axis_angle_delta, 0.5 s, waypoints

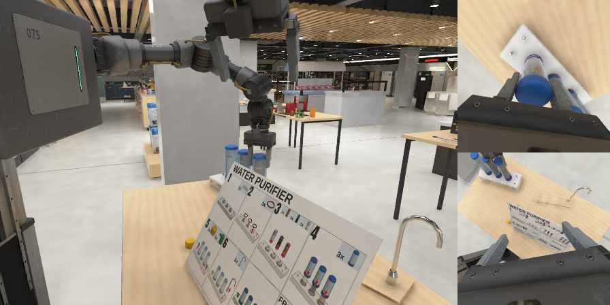R 532 -120 487, 21 46 -86, 91 -42 0, 110. L 597 416 164, 0 0 -100, -90 44 0, 57. Base. Camera 487 -605 480, -1 97 -26, 100 0 0

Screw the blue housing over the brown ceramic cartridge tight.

right position: 0.0 0.0 0.0; rotation: -0.38 -0.93 -0.01 0.1
left position: -0.2 0.2 0.0; rotation: 0.00 0.00 1.00 38.1; gripper: 7.2
base: 0.0 0.0 0.0
